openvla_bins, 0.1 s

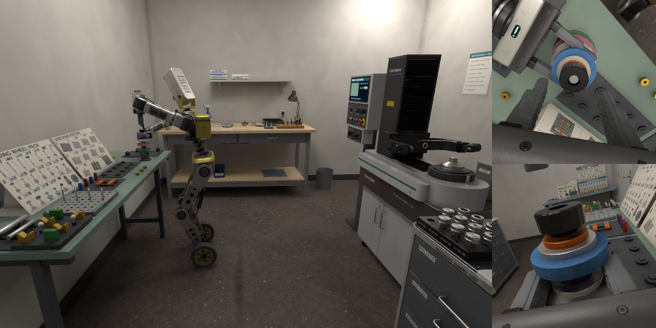R -783 -201 2011, 16 27 -95, -99 5 -16, 51. L -784 -301 1991, 0 96 27, 54 23 -81, 58. Base. Camera 501, 0 -96 -27

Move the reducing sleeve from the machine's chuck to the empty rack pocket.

128 128 128 128 128 128 95 128 127 128 128 92 118 134 128 128 128
